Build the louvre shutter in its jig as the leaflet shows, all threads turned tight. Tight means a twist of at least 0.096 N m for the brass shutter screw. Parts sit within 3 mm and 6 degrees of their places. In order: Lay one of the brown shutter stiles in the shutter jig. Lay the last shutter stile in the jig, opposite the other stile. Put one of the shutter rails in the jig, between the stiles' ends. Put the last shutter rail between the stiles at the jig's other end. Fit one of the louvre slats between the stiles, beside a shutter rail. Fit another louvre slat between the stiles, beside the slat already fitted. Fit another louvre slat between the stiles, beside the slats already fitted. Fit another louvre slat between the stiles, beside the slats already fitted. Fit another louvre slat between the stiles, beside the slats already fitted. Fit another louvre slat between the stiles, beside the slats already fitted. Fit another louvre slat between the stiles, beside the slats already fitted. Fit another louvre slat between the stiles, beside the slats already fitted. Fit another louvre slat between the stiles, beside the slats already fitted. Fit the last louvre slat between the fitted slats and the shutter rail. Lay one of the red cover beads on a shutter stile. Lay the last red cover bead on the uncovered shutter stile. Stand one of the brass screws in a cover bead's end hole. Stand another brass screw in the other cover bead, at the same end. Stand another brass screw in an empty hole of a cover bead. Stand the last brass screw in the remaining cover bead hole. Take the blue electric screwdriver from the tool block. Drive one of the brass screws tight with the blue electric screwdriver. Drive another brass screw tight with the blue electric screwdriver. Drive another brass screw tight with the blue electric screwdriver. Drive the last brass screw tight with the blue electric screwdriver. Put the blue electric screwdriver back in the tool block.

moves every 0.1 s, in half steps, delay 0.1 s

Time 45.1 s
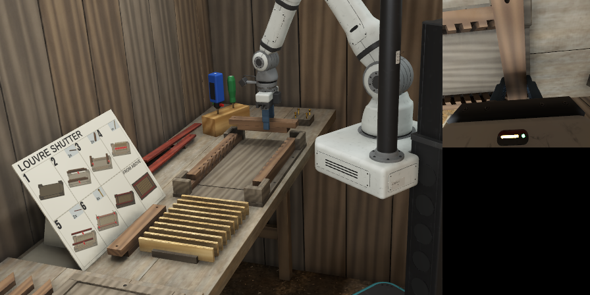C522 R525681733500600500537500593039e562543703

R501520501
R503514503
R503508506500498497500
R503504503499498493500
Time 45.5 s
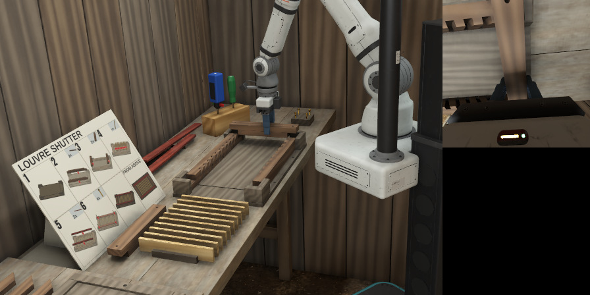C522 R525685734500600500537500593039e560545705

R504506502496500490500
R504506502497500491500
R501506501
R497504503
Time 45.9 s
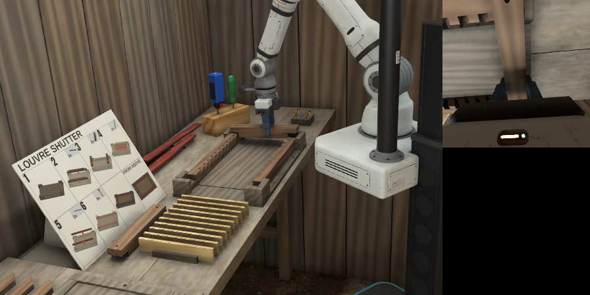C522 R525686734506600497537501593039e558547706

R496504504
R496506504501500504500
R497510503504500507500
R497516503504500507500
